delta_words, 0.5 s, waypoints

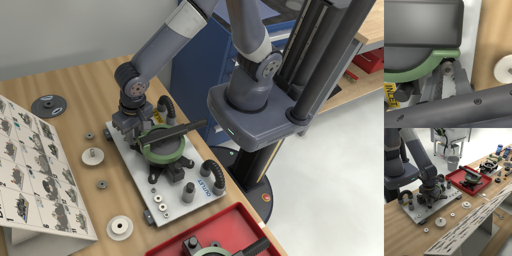R -86 699 574, 1 100 0, -67 0 -74, 20. Base. Camera 740, 10 74 67, 99 -13 0

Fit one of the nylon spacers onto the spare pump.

R right 1 down 12 close 5
